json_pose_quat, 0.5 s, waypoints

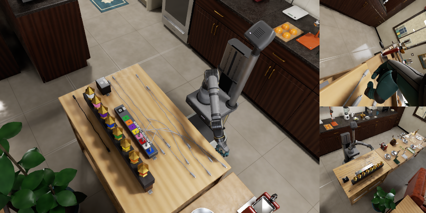R 361 441 66, 26 4 -96, -21 98 -2, 3, tips 15 28 90, 15 51 91, 5 37 62. Base. Camera 1118 746 1444, -38 -47 -80, -82 57 5
{"arm": {"position": [0.361, 0.441, 0.066], "rotation": [0.132, -0.107, 0.985, 0.003], "gripper": 0.003, "thumb": [0.015, 0.028, 0.090], "index": [0.015, 0.051, 0.091], "middle": [0.005, 0.037, 0.062]}, "base": [0.000, 0.000, 0.000]}

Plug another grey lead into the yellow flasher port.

{"arm": {"position": [0.374, 0.237, 0.074], "rotation": [0.161, 0.081, 0.981, -0.077], "gripper": 0.005, "thumb": [0.015, 0.026, 0.090], "index": [0.015, 0.052, 0.091]}}
